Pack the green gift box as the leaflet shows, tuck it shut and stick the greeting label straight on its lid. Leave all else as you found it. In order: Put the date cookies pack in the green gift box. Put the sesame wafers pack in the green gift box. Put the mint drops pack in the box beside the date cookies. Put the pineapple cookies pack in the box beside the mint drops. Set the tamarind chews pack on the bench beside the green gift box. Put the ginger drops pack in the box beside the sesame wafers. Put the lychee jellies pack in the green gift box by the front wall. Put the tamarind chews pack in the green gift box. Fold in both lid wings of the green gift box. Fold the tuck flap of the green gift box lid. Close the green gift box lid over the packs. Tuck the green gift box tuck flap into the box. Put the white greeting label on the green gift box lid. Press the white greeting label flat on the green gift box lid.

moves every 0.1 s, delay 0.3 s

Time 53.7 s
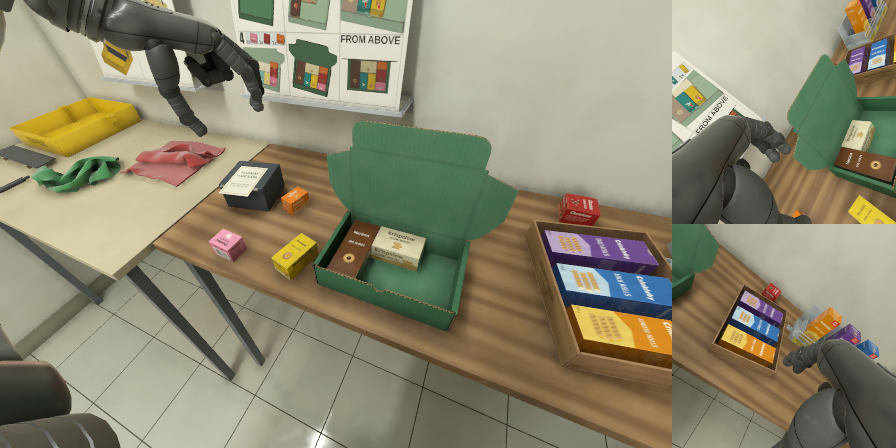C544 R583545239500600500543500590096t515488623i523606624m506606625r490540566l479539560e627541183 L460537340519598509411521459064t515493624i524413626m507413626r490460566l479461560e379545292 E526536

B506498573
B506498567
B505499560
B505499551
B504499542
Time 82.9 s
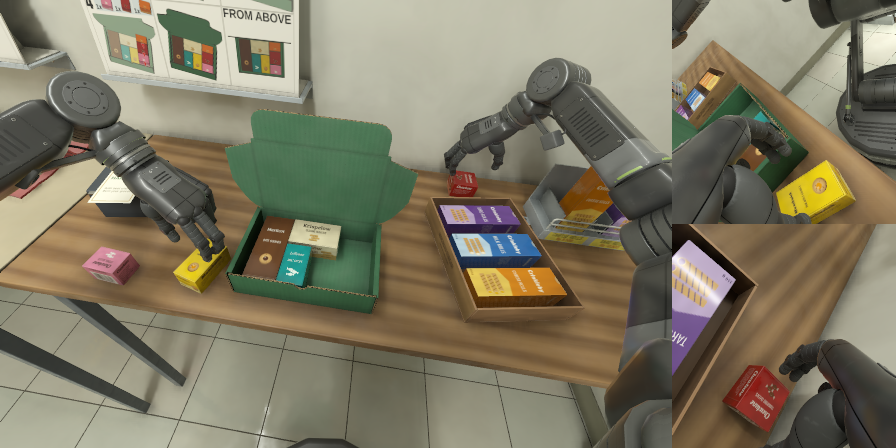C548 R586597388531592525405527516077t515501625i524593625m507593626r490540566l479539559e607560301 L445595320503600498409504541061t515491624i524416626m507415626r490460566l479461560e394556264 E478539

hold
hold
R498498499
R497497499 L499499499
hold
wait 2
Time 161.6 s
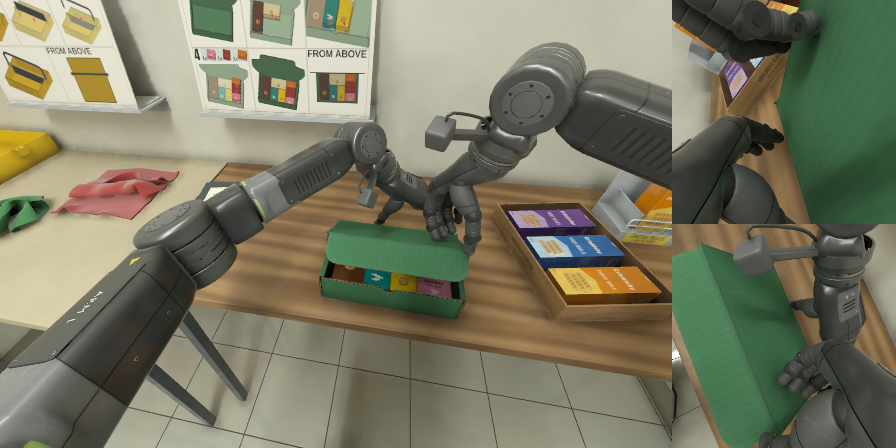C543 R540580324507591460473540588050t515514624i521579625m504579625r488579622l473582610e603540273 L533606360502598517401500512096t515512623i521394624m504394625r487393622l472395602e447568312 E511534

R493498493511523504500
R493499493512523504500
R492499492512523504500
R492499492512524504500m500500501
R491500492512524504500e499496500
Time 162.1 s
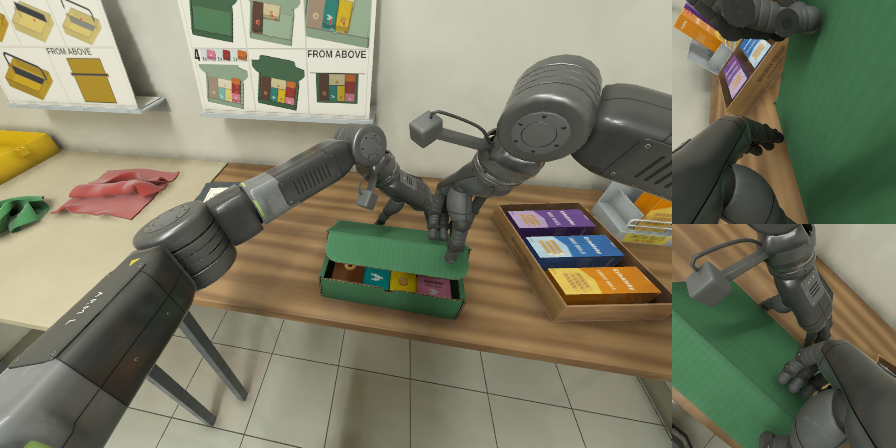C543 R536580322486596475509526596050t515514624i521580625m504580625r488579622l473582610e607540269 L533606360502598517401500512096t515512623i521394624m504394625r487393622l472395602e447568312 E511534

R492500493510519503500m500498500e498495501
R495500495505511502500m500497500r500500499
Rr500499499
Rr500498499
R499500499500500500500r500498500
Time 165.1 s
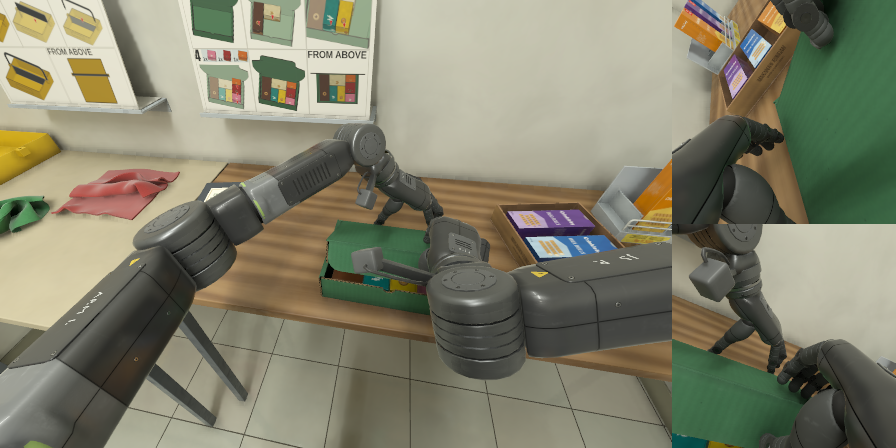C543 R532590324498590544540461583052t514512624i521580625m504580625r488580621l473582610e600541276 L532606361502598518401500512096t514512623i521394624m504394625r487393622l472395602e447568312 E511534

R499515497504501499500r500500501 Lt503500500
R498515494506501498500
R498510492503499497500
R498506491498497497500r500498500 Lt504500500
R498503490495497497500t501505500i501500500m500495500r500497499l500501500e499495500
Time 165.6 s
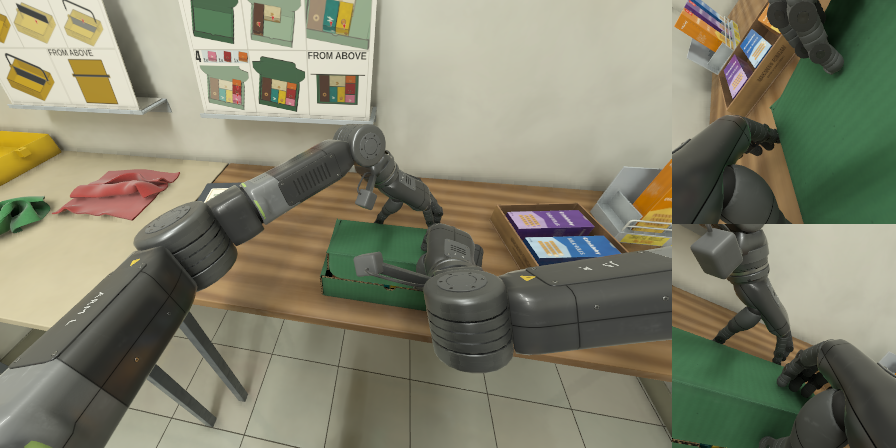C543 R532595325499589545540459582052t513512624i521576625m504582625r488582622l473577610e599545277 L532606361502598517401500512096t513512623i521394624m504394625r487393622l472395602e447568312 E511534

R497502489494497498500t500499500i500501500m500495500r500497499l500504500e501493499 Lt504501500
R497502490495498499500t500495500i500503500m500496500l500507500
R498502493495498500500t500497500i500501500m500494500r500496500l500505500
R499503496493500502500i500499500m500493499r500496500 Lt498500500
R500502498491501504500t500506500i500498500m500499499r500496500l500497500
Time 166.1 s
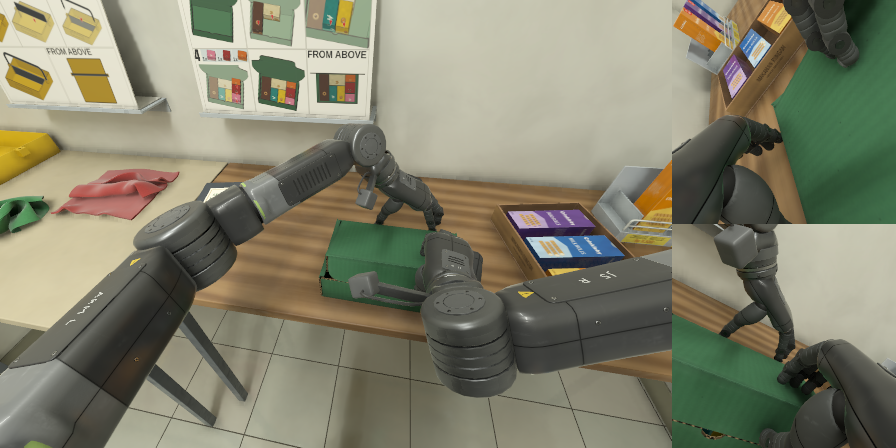C543 R531596321501591542534460585054t515514624i521581626m504586626r488584621l473581610e599543277 L533606360502598517401500512096t517513623i521394624m504394625r487393622l472395602e447568312 E511534

R500503498489501505500t501510499i500496499m500498499r500499500
R500504497489500505500i500497500
R499502498492500504500t501508499i500497500m500498500l500498500
Rt500505500i500497500m500497500l500498500
R499500499t500504500m500496500l500497500
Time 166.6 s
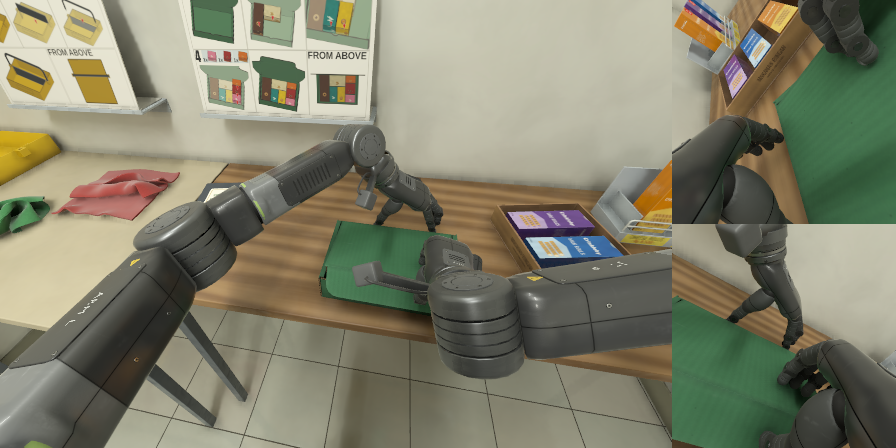C543 R531598319496596528536475590049t515518624i521578625m504585625r488582621l473580610e601544275 L532606361502598517401500512096t515513623i521394624m504394625r487393622l472395602e447568312 E511534

Rt500504500i500498500m500495500
Ri500498500l500498500
R500495500497501501500m500495500r500499500 L499499498
R501485501493502504500t500499500i500501500l500501500 L499499497500501500500
R501474503489503507500t499493500i500504500l500504500e509486491 L499498496500502500500
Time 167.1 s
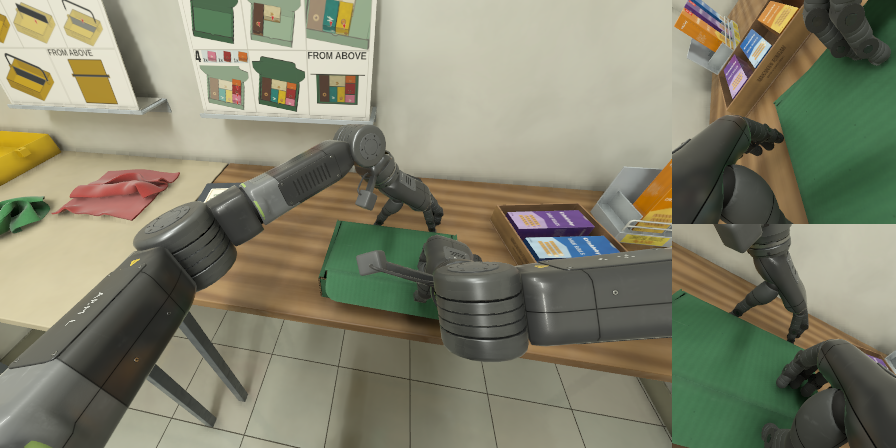C543 R531598319494597525536479591042t515522624i521574625m504584625r488581621l473577610e602544275 L533606361502598517401500512096t515513623i521394624m504394625r487393622l472395602e447568312 E511534

R501470502487503509500t499491500i500505500l500505500e508484490 L500498495500502500500
R501469502487503510500i500504500 L500498495500502500500
R501469502487502510500
R501474502489502508500
R500485500494501505500
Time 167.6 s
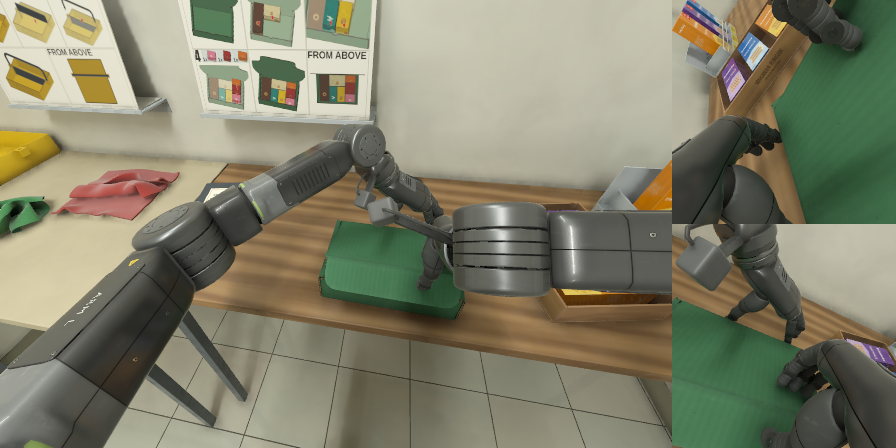C543 R531588319484598509541499591049t515516624i521578625m504580625r488580621l473581610e605538271 L532606359502598517401500514096t514513623i521394624m504394625r487393622l472395602e446568312 E511534

R499494499 Lt502499500
R499498499500500500500
hold
hold
Lt502500500
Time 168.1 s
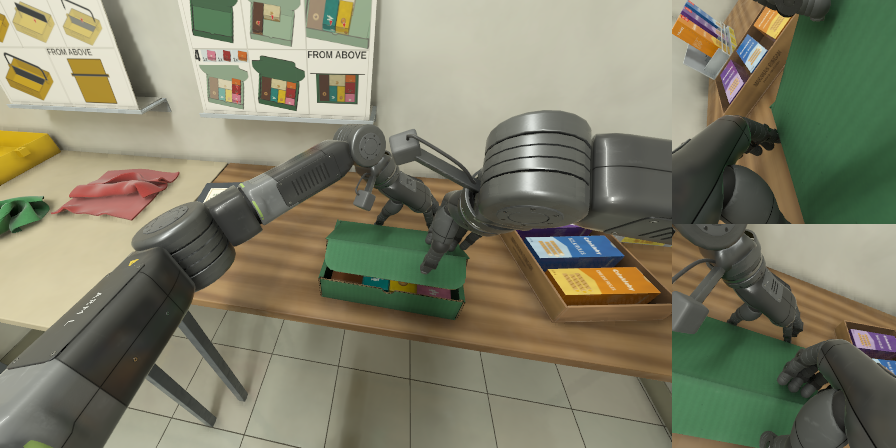C543 R531581319476597499543511590050t514514624i521579625m504580625r488580621l473582610e606537269 L532606359502599517401500515096t514512623i521394624m504394625r487393622l472395602e446568312 E511534

hold
Lt503500500
Lt503499500
hold
Lt503498500
Lt503496501
Lt503497501
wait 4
R499502497507500496500
R498505495514500493500
R497507494518500491500
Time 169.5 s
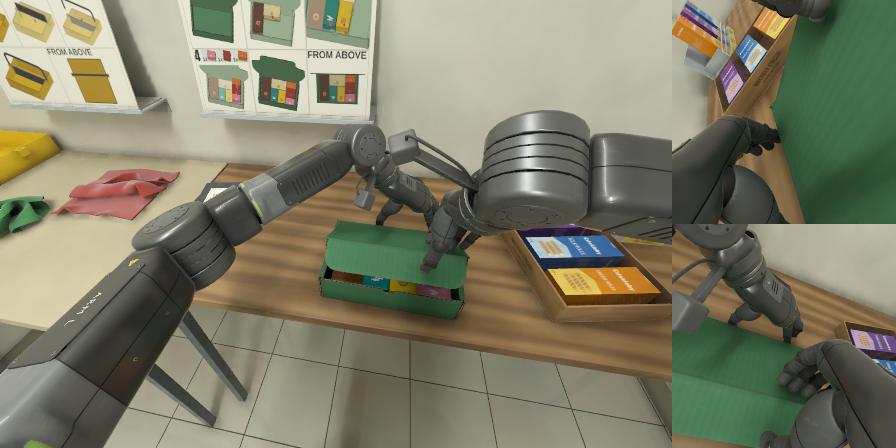C543 R531581319477597499543511590050t514514624i521579625m504580625r488580621l473582610e606536269 L532606359502599517401500515096t515509623i521394624m504394625r487393622l472395602e447568312 E511534

R497507495519500491500e491499507
R498508497519501491500e489499509
R499509499519501491500r499499500e486501511
R499510502517501492500r499500500
R500511505515501493500t500500501
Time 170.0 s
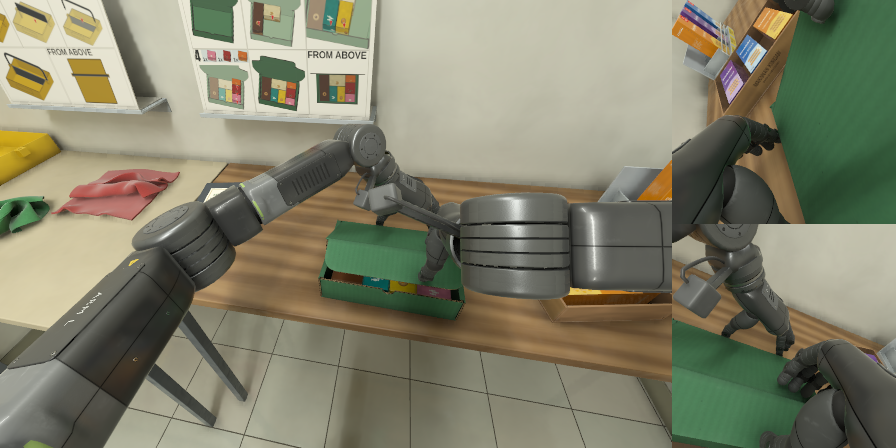C543 R531584319490596526542480588050t515514624i521579625m504580625r488580621l473582610e603536272 L532606359502599517401500515096t515508623i521394624m504394625r487393622l472395602e447568312 E511534

R501510508510501495500t501501501
R502509511
R503507514498500501500
R504506514494500503500t502504500
R503504510494500503500t502505500
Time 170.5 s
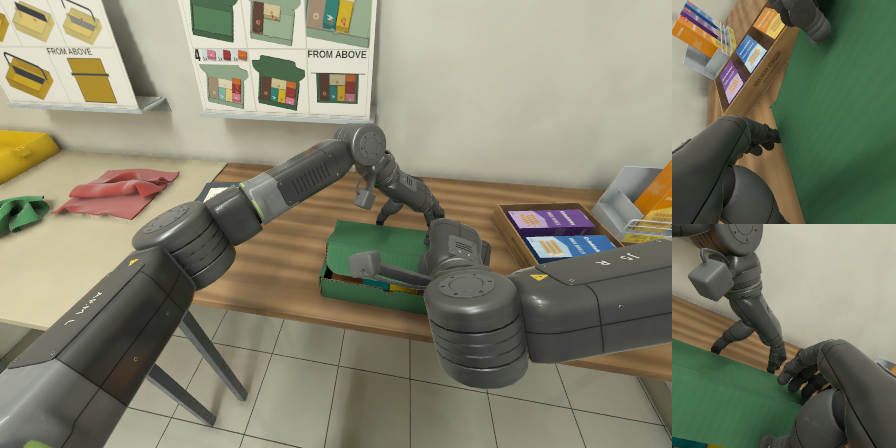C543 R532589322500589545540458582053t514511625i521579625m504580625r487580621l473582610e598539277 L532606359502598517401500515096t515508623i521394624m504394625r487393622l472395602e447568312 E511534

Rt502506500
R500500502t502507500 Lt503499500
Rt502508500
Lt504499501
Rt502509499
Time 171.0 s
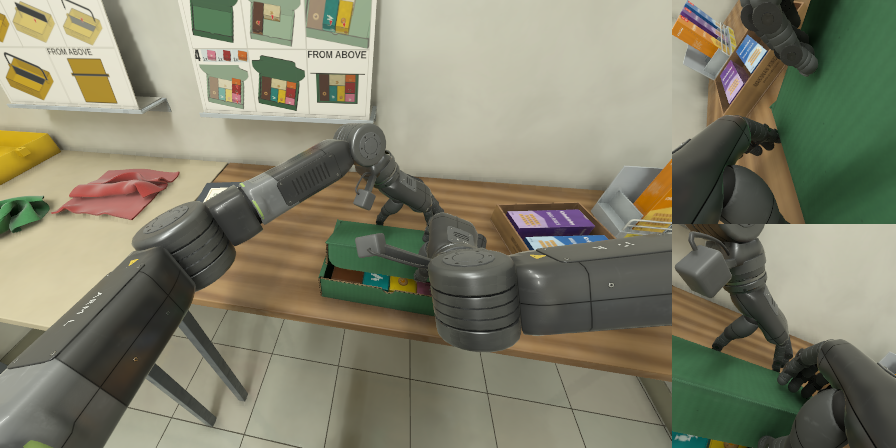C543 R532591326497592539541465584054t514510625i521579625m504580625r487580621l473582610e600540275 L532606359502598517401500515096t515508623i521394624m504394625r487393622l472395602e447568312 E511534

Rt503509499
Rt503509499
Lt504499500
Rt502508500
hold
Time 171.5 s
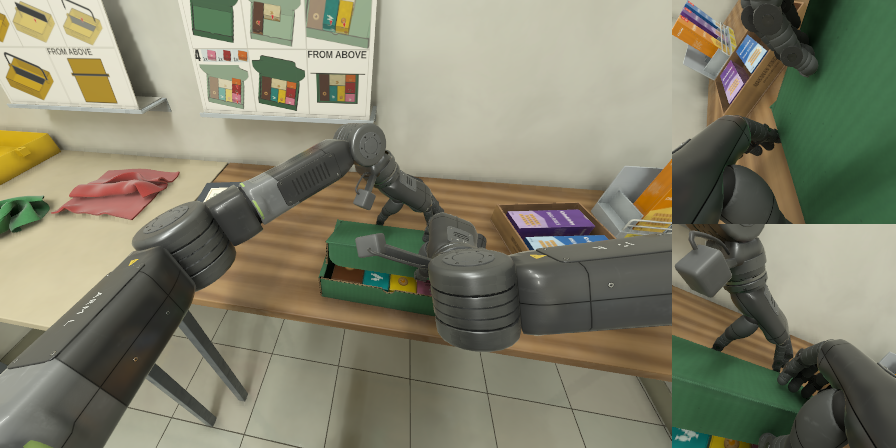C543 R532591326497592539541465584051t515514624i521579625m504580625r487580621l473582610e600540275 L532606359502598517401500515096t516509623i521394624m504394625r487393622l472395602e447568312 E511534

Rr501500500 Lt503499500
hold
hold
Rt502506500
Lt503499500
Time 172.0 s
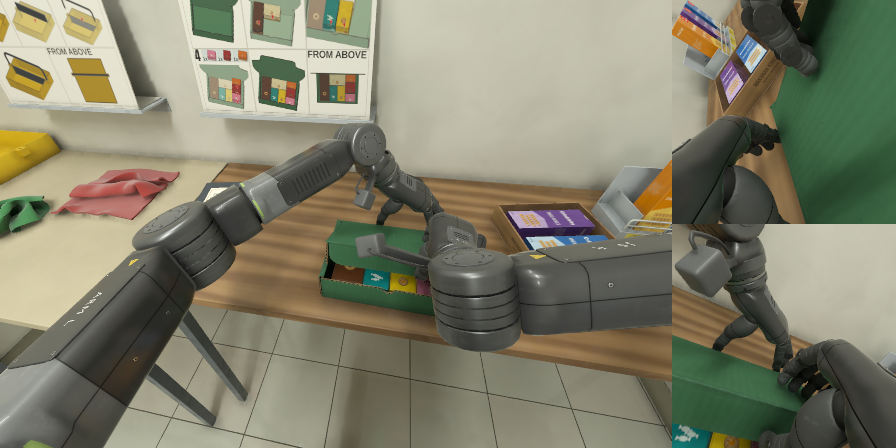C543 R532591326497592540541465584049t515515624i521579625m504580625r488580621l473582610e600540275 L532606359502598517401500515096t515508623i521394624m504394625r487393622l472395602e447568312 E511534

hold
hold
hold
Rt502505499
hold
hold
Rt502505500
Lt504499500
Rr499499500
hold
Rt502504500
hold
hold
Rr501500500
hold
Lt503500501
Rt501504500
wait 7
R500503499
R499508498501500499500e496502503
R499511498502500499500t501503500r499500500
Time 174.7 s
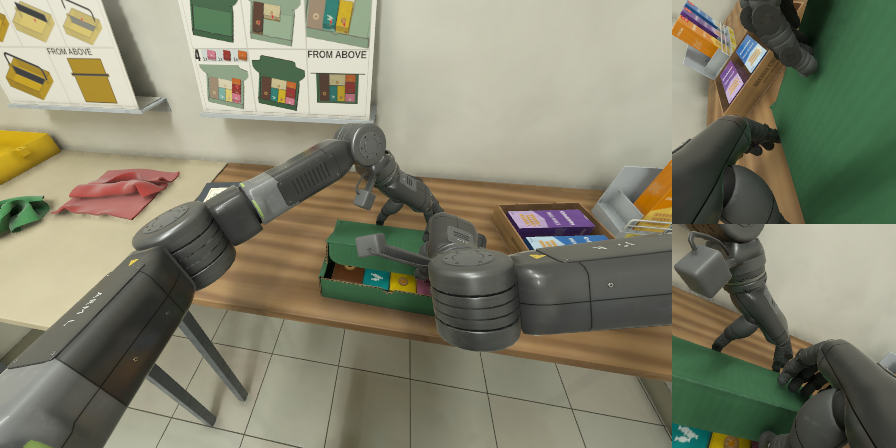C543 R532591326497592540541465584050t515514624i521579625m504580625r488580621l473582610e600540275 L532606359502598517401500515096t515509623i521394624m504394625r487393622l472395602e447568312 E511534

R499511497504501498500
R499512496505501498500
R499511494505501498500t502505500
R499508496r500499500
Rt502506500m499498500r500498501
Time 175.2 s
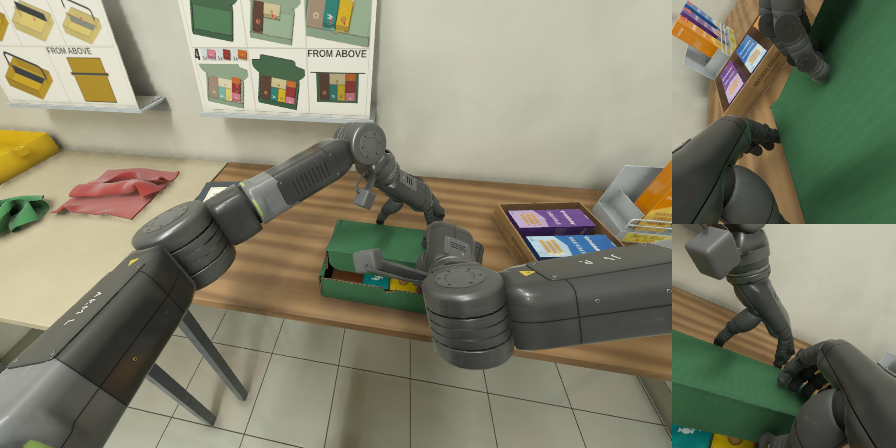C543 R532594325499590544540460582052t515513624i521579625m504581625r487581621l473582610e598542277 L532605359502598517401500515096t515509623i521394624m504394625r487393622l472395602e447568312 E511534

R500502499500500500500t501506500i500499500m499498500r500499500l500497500
Rt501509499i500496500l500495500
hold
hold
Rm500497500
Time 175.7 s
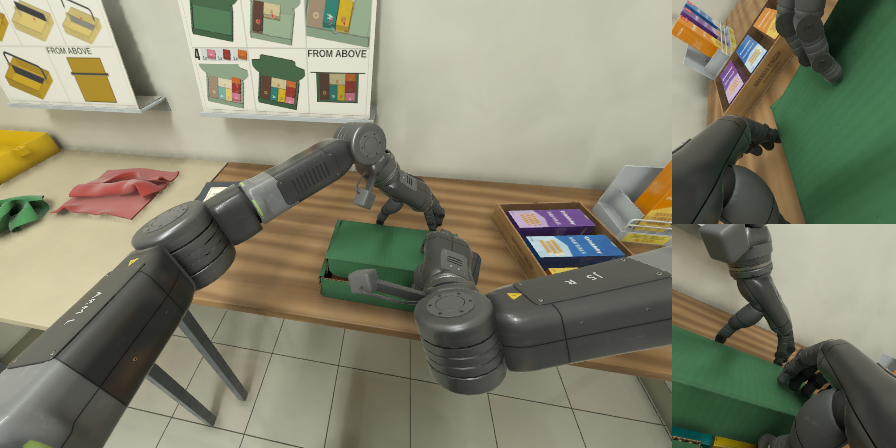C543 R532596324501588548539456581052t514512625i521578625m504582625r487582622l473579610e597543278 L532605359502598517401500515096t516509623i521394624m504394625r487393622l472395602e447568312 E511534

hold
Rt501507500r500499500
Rt501505500i500501500
Rt501504500m500498500
Rt501503500i500502500
hold
Rt502505500
Rt502508500i500498500m500497500
Rt502509499
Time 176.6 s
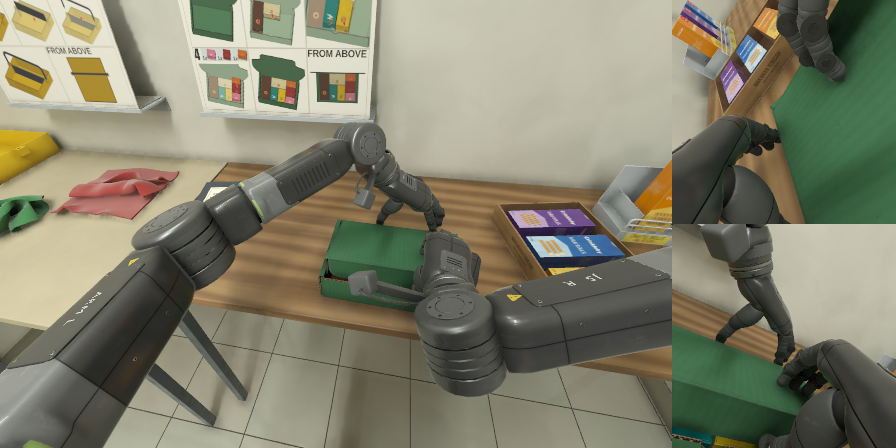C543 R532596324501588547540456581053t514512625i521578625m504583625r487583622l473577610e597544278 L532605359502598517401500515096t516509623i521394624m504394625r487393622l472395602e447568312 E511534

hold
hold
Rt501507500
Rt501506500i500501500
Rt501505500
Rm500498500
hold
hold
Rt502506500m500497500
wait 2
R499499496497499499500
R498498493495497498500t501503500m500499500r500499500
R498497490493497498500t500499500m500499500r500499500 Lt503499500
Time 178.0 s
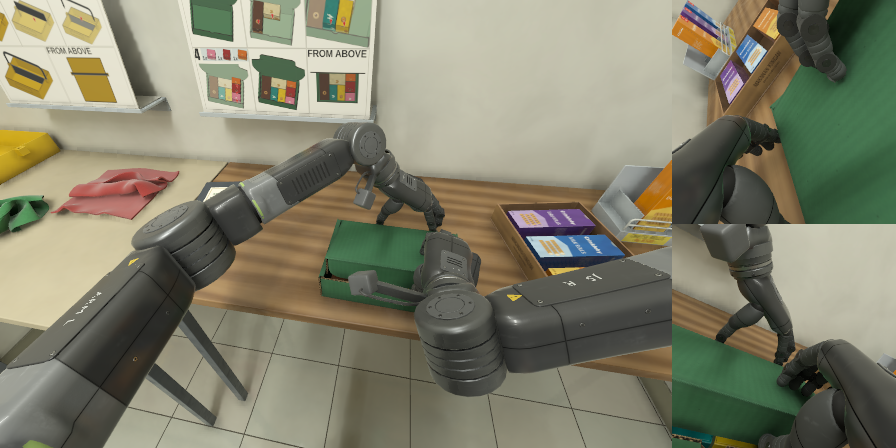C543 R532596324501588547540456581052t514512625i521577625m504583625r487583622l473577610e597544278 L532605359502598517401500515096t516509623i521394624m504394625r487393622l472395602e447568312 E511534

R498497490493497499500m500499500r500501500l500501500
R498498492494498500500i500501500
R499500496496499500500t500501500i500499500m500499499r500497500l500505500
R499502497495500502500t501506499i500497500m500497499r500492500l500500499e504496497
R499503497492500503500t501509499i500495500m500496499r500499500
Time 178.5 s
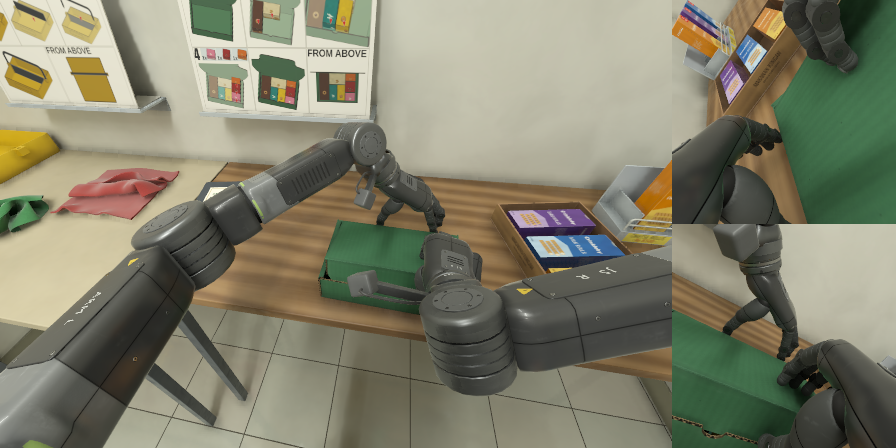C543 R531596320501592539535463586055t515512625i521579625m504586626r487584622l473577610e598541277 L532605359502599517401500515096t517508623i521394624m504394625r487393622l472395602e446568312 E511534

R499503496490500504500r500499500
R499503497490501504500r500499500
R499502498493501503500t499496501i500502500m499493500r500496500l500504500
Ri500503500m499492500
Rm499491500
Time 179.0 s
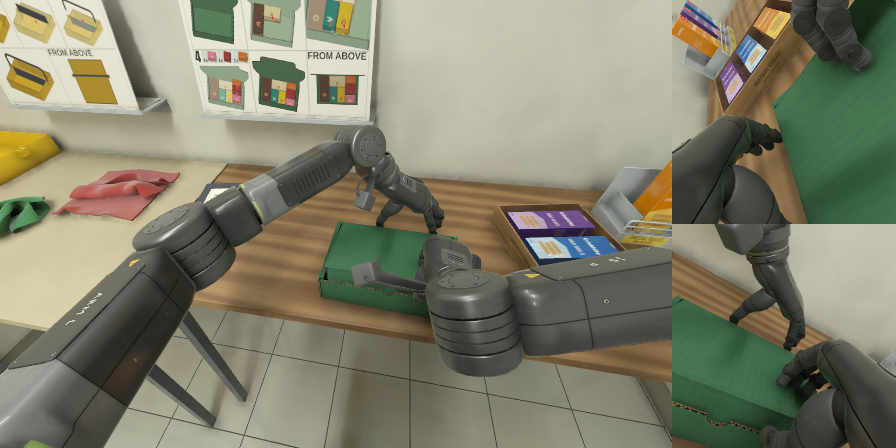C543 R531598319497596528536475590045t516520624i521576625m505585625r487582622l473577609e600541276 L532606359502599517401500515096t517508623i521394624m504394625r487393622l472395602e447568312 E511534

Rt500498500i500501500m500492500
Rm500492500 Lt501500500
Rm500493499
R500501498497500502500
R500503497491500504500
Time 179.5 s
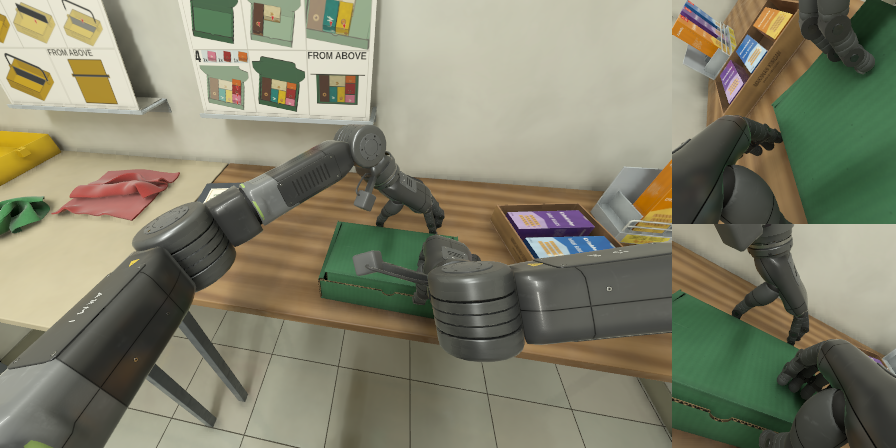C543 R531598319496597525537478590048t515515625i521579625m504579626r487579622l473581609e600541275 L533606359502598517401500515096t517508623i521394624m504394625r487393622l472395602e447568312 E511534

R501505497487500506500m500497500r500501500
R500505497485500507500m500498500 Lt501500500
R500505497485500507500m500499500 Lt500499500
R500504497485500508500m501500500 Lt500499500
R500504497488499506500m500501500 Lt500499500
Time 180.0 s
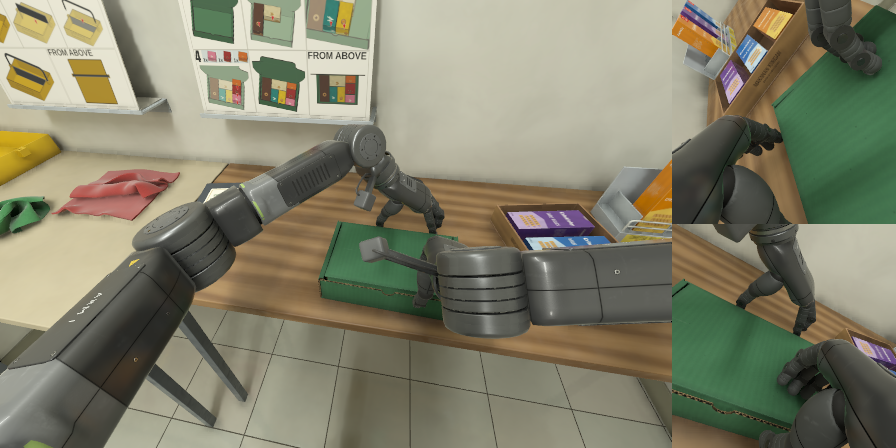C543 R531600317489599511538494592047t515515625i521579625m504575625r487579622l473581609e603542273 L533606359502598517401500515096t517508623i521394624m504394625r487393622l472395602e447568312 E511534

R500502498493500504500m500502500 Lt500501500
R499502498497500501500 Lt500501500
Rm500502501
R499503498m500503501
hold
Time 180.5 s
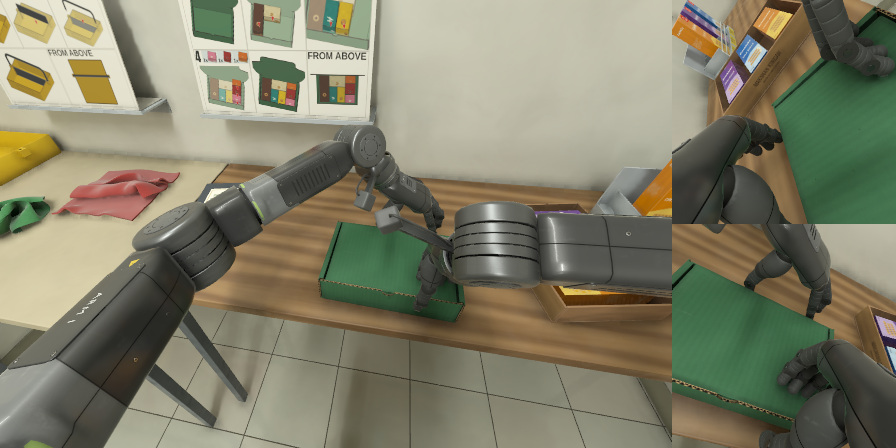C543 R531600316481598495537512592047t515515625i521579625m504577625r488581621l473581609e606544272 L532606359502598517401500515096t517507623i521394624m504394625r487393622l472395602e447568312 E511534

Rr500498500
Rm500504501
hold
Rm499505502
hold
Rm499505502
Rm499506502
Rr500501500 Lt499500500
Rm500506502
hold
Rm500507502 Lt499503500
hold
Rm500507503 Lt500503500
Lt500502500
Rm500508503
hold
R500499499e499497500 L500497501
R500489500e501491498 L501491505
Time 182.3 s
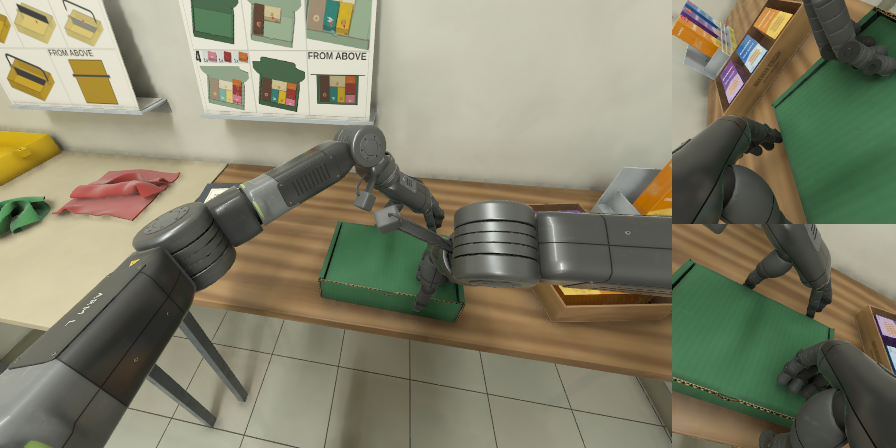C543 R531600316482598495537511592048t515515625i521579625m504578625r487580621l473581609e606544272 L533606359502598517401500515096t515512623i521394624m504394625r487393622l472395602e447568312 E511534

R503480505500494499500t500501500i500499500m500502501r500498500l500498500 L496484508500498498500t500496501i500504501m500505500r500505500l501503502
R507474516502480497500t500506499i500497500m500495498 L482478508499494496500t500492502i500502501m500501500
R511475524502467495500t501513498i500494499m500491497r500495500l499496500 L467477506498489494500t500496501i500503501m500501500r500501500l500501500
R513477529503460494500t500503500i500497500m500495499r500497500 L460477504497487492500t500495500i500506500m500505500r500503500l500503501
R514478530503458494500t500501501i500496500m500495500r500495500l500495500 L458480502498485491500t500496500i500511500m500510500r500509500l500506503
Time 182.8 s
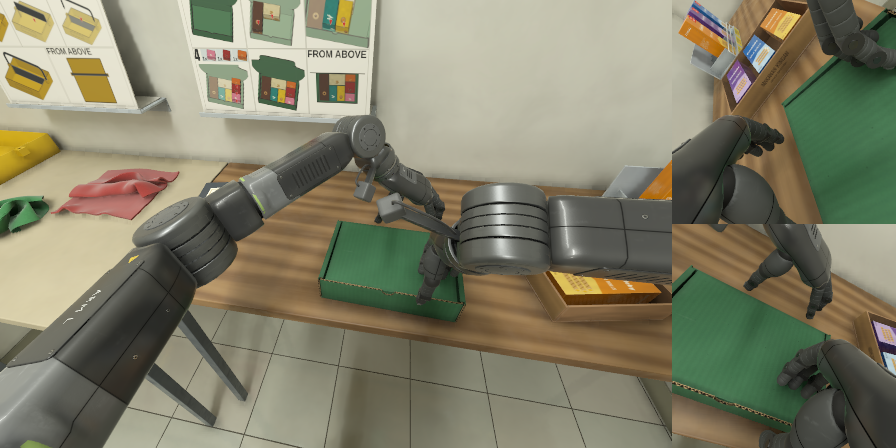C543 R532594318484598493527511596048t515516624i521578625m504581626r488578621l473580609e607540269 L530601361504599517401502512096t515508624i521397625m504397625r487397622l472398603e445566312 E511534

R515479529504458495500m500496501e507501493 L458483501498484490500t500496500i500506500m500511500r500511500e449504491
R515478529505458496500t500502500i500496500m500495500r500496500l500496500 L458485499499483490500t500493500i500505500m500512500r500511500l500509504
R515477529507458496500t500504499i500498500m500499500 L457486496500483490500t500490500i500505500m500505500r500504500l500506503
R515478528507458497500t500501500i500499500m500499500r500499500 L458489494501483490500t500489500i500509500m500505500r500507500l500508502
R516478529507458498500t500503500i500499500m500499500r500499500 L458491495502482489500t500491500i500510500m500505500l500508501
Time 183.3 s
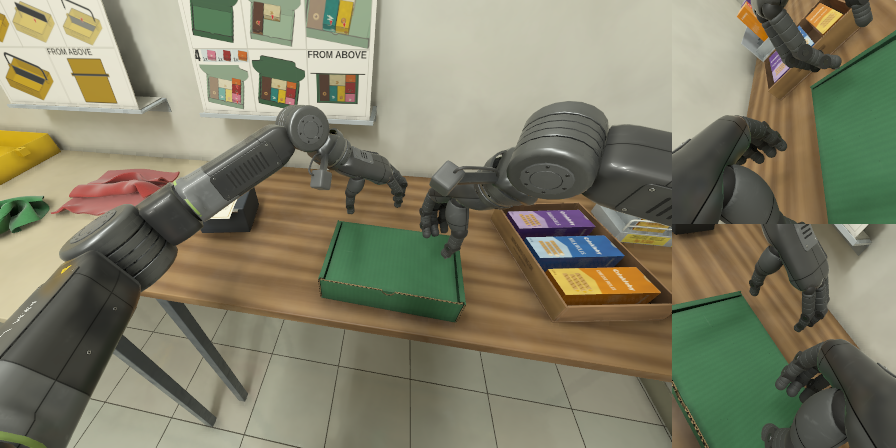C543 R540584333498600492461507592035t515522625i521571625m504572625r488572621l473574609e612540265 L511592363515598516402517486078t515501625i521406626m504408625r487408622l472405607e421568309 E511534

R515480526507461498500t500508498i500496499m500497499 L459493494502481489500i500507500m500509500r500508500
R512484522506467499500t499500500i500499500m500499500 L459494493503481489500i500505500m500510500l500505500
R509488515505476500500t500497500i500501500 L458494493504481489500t500494500i500507500r500508500l500505500
R505494507503487500500t500495501 L459496493505482490500t499490500i500507500m500505500r500510500l500505500
L460496493505482490500t500490500i500508500m500508500l500508500e463500466
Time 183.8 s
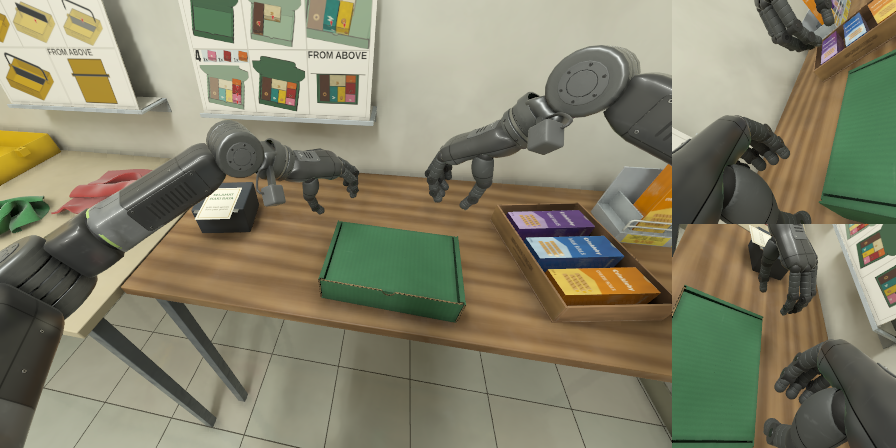C543 R547574347503600504413501549025t515529623i521568625m504570625r488570621l472573609e606544271 L491587361526593526416535458055t516489625i521418625m504419625r487418622l472416609e397572296 E511534

Re498497502 L461498492506482491500t500490500m500510500r500506500l500511500
L461499493506481491500t500491500i500506500m500505500r500506500l500508500
L461501494507481491500t500496500i500506500m500505500r500506500l501505500
L460502495508481491500t500496500i500506500m500504500r500506500l501503500
L461504495509482492500t500496499i500502500m500502500
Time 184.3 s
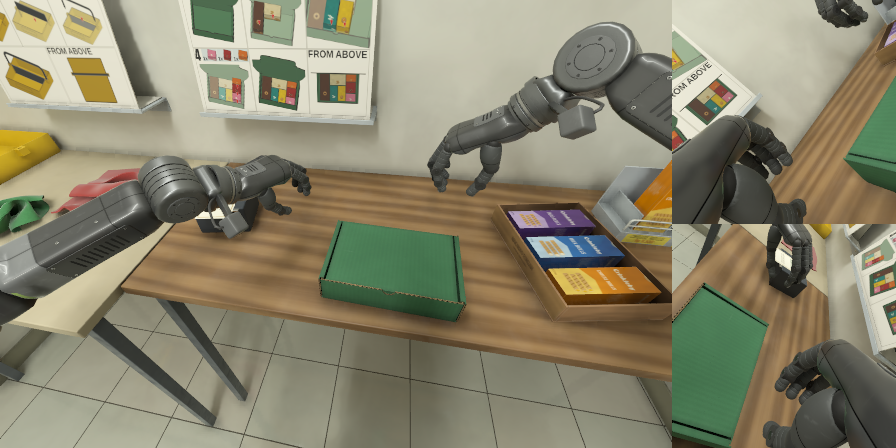C543 R548573349502600506408500539031t515524624i521570625m504570625r488570621l472573609e605544273 L472586359530585544440552440030t515475625i521429626m504431625r487429622l472429609e379572279 E511534

L461506496509482493500t501490498i500504499m500502499
L462508496509482493500t500499500i500501500m500501500
L463509496510481493500t500497499i500504499m500502499
L464511496510481494500t499504501i500500501m499500500
L463513496511481495500
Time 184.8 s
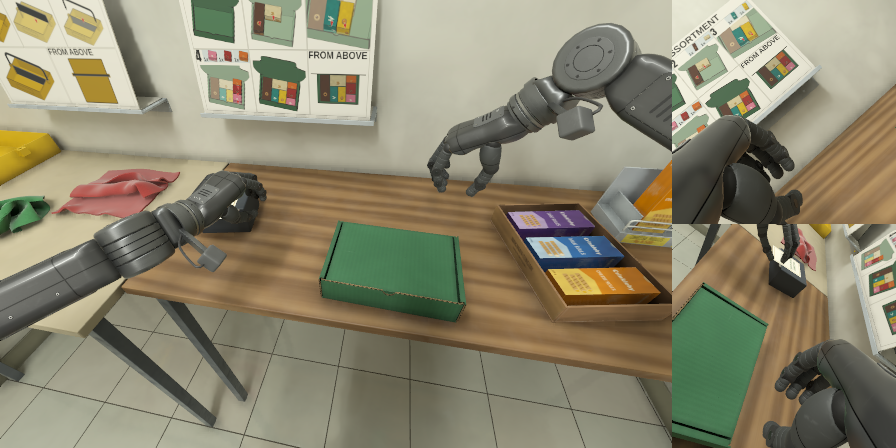C543 R548573349503600506408500539031t515524624i521570625m504570625r488570621l472573609e605544273 L452588358524573564468568434017t516467624i521435625m504435625r487435622l473432609e370575263 E511534

L464514495511481496500e498514481
L466514494510482497500e501516484
L472512495509484498500t500501500i500500499e503517488
L480510496506488499500e504516491
L490505497
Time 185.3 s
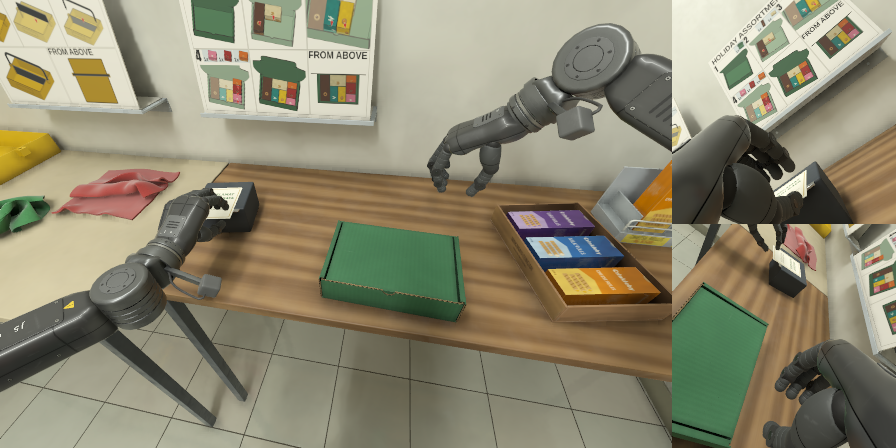C543 R548573349503600506408500539031t515524624i521570625m504570625r488570621l472573609e605544273 L434594356508559580493581441020t515470624i521435626m504435625r487435622l473432609e368580252 E511534

hold
hold
hold
hold
hold
L501499500
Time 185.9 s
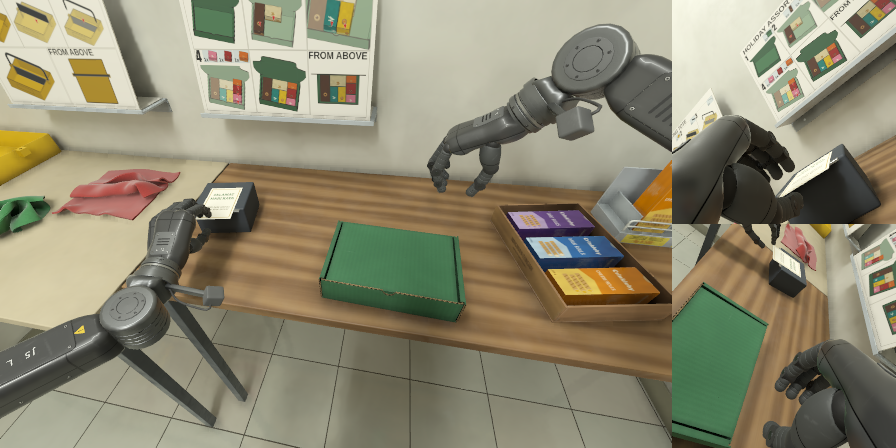C543 R548573349503600506408500539031t515524624i521570625m504570625r488570621l472573609e605544273 L428597355500555584500584445021t515471624i521435625m504435625r487435622l473432609e369584249 E511534

L502499500
hold
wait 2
L500504504501499500500
L500510511t500497500i500502500m500502500r500503500l500502500
R501499499 L500509520t500495500i500504500m500504500r500505500l500505500
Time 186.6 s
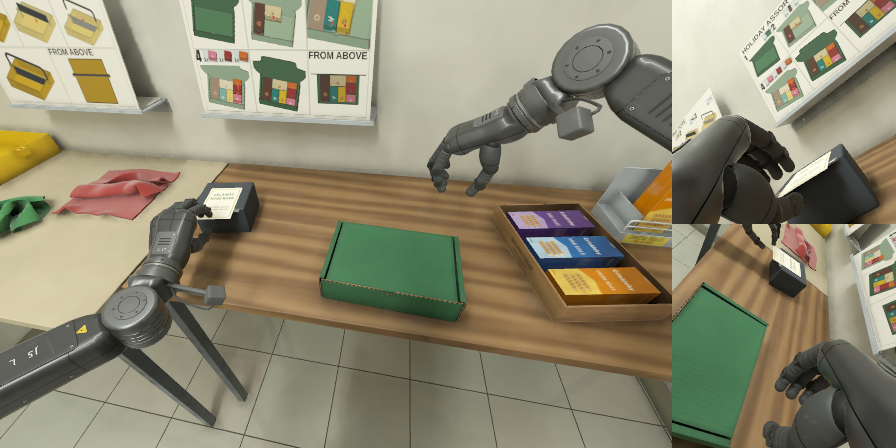C543 R548573349503600506408500539031t515524624i521570625m504570625r488570621l472573609e605544273 L429597356500555584500584445021t515471624i521435625m504435625r487435622l473432609e369585250 E511534

L500503523
L500499516t500499499i500499500m501500500
L501498506t500495499i500502500m501501500
Lt500499500i500501500m500502500l500501500
Lt500498500i500501500m500501500r500501500l500502500
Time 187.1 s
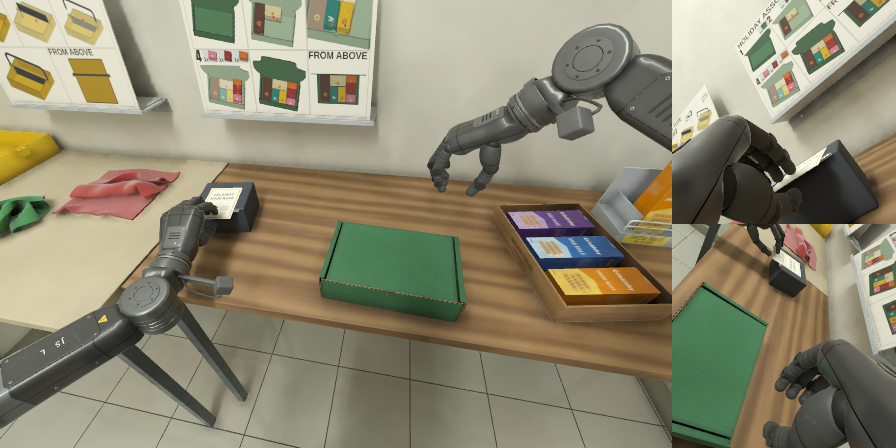C543 R548573349503600506408500539031t515524624i521570625m504570625r488570621l472573609e605544273 L428600364499554584501584446013t515467624i521439625m504438625r487440622l473437609e374592253 E511534

R501499499 Lt501495498i500503499m500502499
L500499499t500501500i500499500m500499500
Lt500497499i500502500m500501500
Lt500494498i500503499m500502500
Lt501490497i500505498
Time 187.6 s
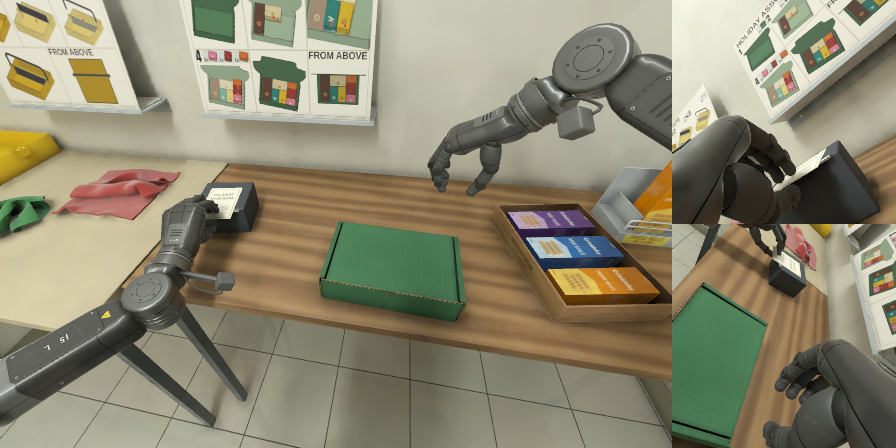C543 R548573349503600506408500539031t515524624i521570625m504570625r488570621l472573609e605544273 L429600364500554584501584446007t516462623i521441625m504440624r487441622l473439609e374593253 E511534

Li500504499
Lm500501499r500503500l500503500
Li500504499m500502499r500504500
Ll500503500
L501499500r500503499
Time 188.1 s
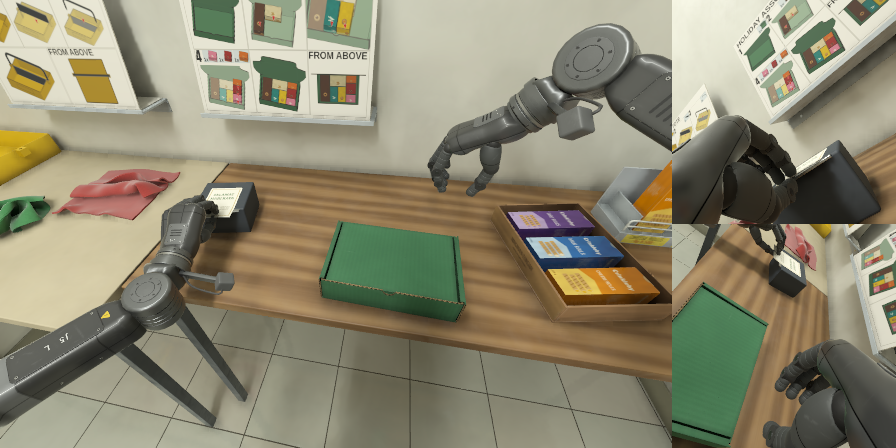C543 R548573349503600506408500539031t515524624i521570625m504570625r488570621l472573609e605544273 L428600364499554584501584446001t516457622i521442624m504441624r487441622l473440609e374593253 E511534

Li499504499
hold
Lt500495499
hold
Lt501494498l500501500
L500499496i500504499m500502500
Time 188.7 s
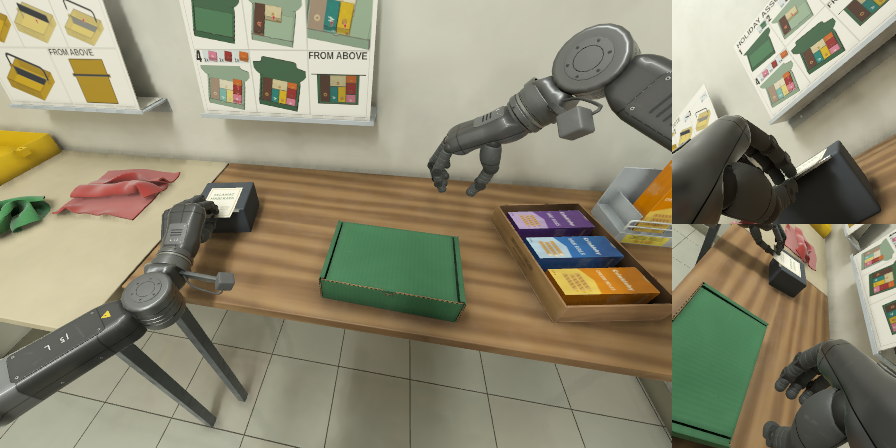C543 R548573350503600506408500539031t515524624i521570625m504570625r488570621l472573609e605544273 L428600364499554584501584446000t515458622i521443624m504442624r487444622l473443609e374593254 E511534

L500498489t501494498
L501491483i500505498
L501479478t500494498i500507498m500504499l500501500
R501497496500500500500 L501466480m500503499e485469499
L501460487l500501500
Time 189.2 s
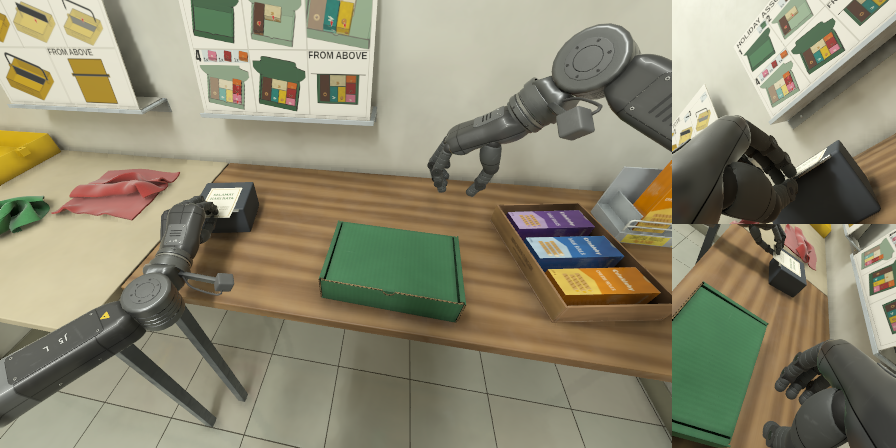C543 R548573349503600506408500539031t515524624i521570625m504570625r488570621l472573609e605544273 L428600363499554584501584446000t516457622i521442625m504442625r487444622l473444609e372591251 E511534

L501457491t500494498l500501500
L500455492
L500463493
L501479495
hold
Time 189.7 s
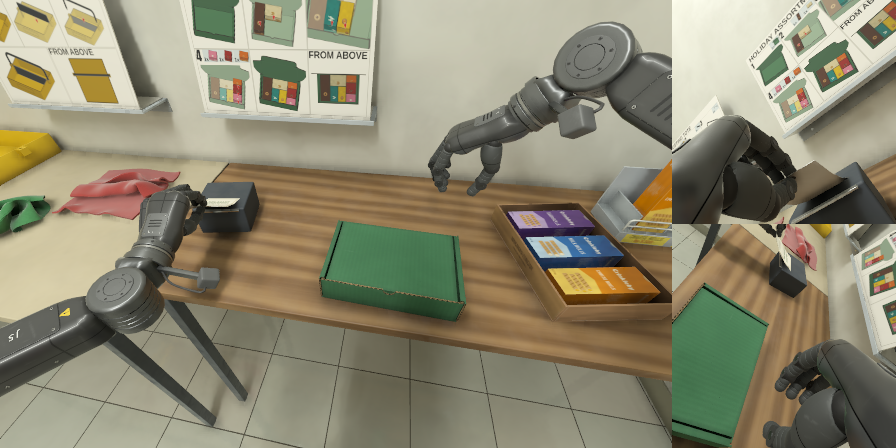C543 R549573349503600506408500539031t515524624i521570625m504570625r488570621l472573609e605544273 L428583356499554584501584446000t515456622i521445625m504444624r487446621l472445609e366575252 E511534

hold
L500499499
hold
hold
hold
